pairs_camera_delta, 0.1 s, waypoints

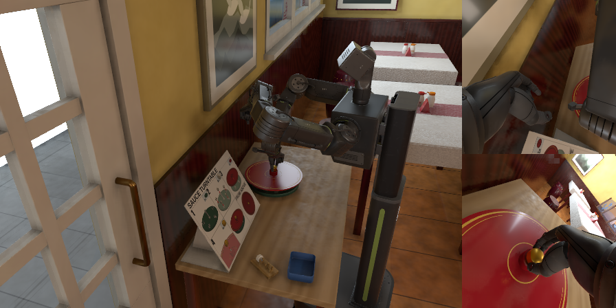R 208 65 1770, 4 88 47, 39 -45 80, 25, tips 13 19 105, 20 57 105, 6 57 105, -8 33 49, -18 34 44. L 87 -130 1574, 4 88 48, 51 39 -76, 24, tips 13 -14 104, 13 -65 105, 5 -36 63, -8 -34 55, -17 -33 50. Base. Camera 994, -3 -88 -47

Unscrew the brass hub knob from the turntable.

R: position x=+0 y=+0 z=+0 rotation rx=-0.8 ry=-23.7 rz=-12.2 grip=-14 thumb thumb_x=+0 thumb_y=+4 thumb_z=-1 index index_x=+0 index_y=-2 index_z=+0 middle middle_x=+0 middle_y=-2 middle_z=+0 ring ring_x=+0 ring_y=+0 ring_z=+0 little little_x=+1 little_y=-1 little_z=+1 | L: position x=+0 y=+0 z=+1 rotation rx=-0.1 ry=+0.0 rz=+0.1 grip=+1 thumb thumb_x=+0 thumb_y=+0 thumb_z=+0 index index_x=+0 index_y=+0 index_z=+0 middle middle_x=+0 middle_y=+0 middle_z=+1 ring ring_x=+0 ring_y=+0 ring_z=+0 little little_x=+0 little_y=+0 little_z=+0 | base forward=+0 left=+0 turn_left=+0.0
